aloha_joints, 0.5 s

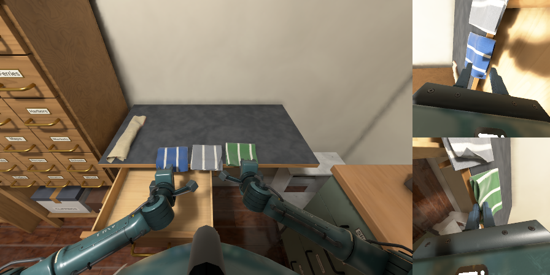R joints 22 32 -57 108 -21 -66 -18, 518 -141 869, 88 -5 -48, 48 -2 88, 10. L joints 16 31 -57 116 -28 -73 -19, 473 129 883, 88 7 -47, -47 -4 -88, 40. Torso joints 445. Base. Head 0 42. Camera 113 0 1379, 74 0 -67, 0 -100 0
[0.280, 0.533, -0.989, 2.023, -0.480, -1.273, -0.325, 0.36, 0.389, 0.554, -0.998, 1.878, -0.369, -1.144, -0.313, 0.09, 0.445, 0.000, 0.000, 0.000, 0.001, 0.735]

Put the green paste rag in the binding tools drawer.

[0.281, 0.532, -0.989, 2.023, -0.480, -1.273, -0.325, 0.36, 0.388, 0.554, -0.998, 1.878, -0.373, -1.143, -0.311, 0.03, 0.445, 0.000, 0.000, 0.000, 0.000, 0.735]
